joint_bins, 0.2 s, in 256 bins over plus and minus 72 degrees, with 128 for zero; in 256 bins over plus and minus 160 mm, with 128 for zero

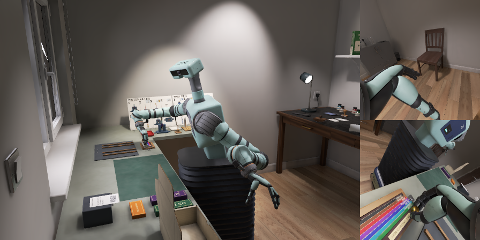R joints 29 73 -17 95 149 -114 -57, 410 -368 44, 0 0 -100, -40 92 0, 13, tips 13 25 105, 20 51 106, 5 50 106. L joints -40 7 77 138 55 -118 147, -47 628 116, 23 52 -82, 91 -42 -2, 81, tips 13 10 103, 18 -89 104, 3 -90 105. Torso joints 170. Base. Camera 315 1463 649, -8 -97 -24, -100 9 -2

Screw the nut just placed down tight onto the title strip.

127 128 129 128 128 129 128 35 128 128 128 128 126 127 128 131 128 128 128 128 128 128 128 128 255 128 128 128 128 128 128 128 128 128 128 128 128 128
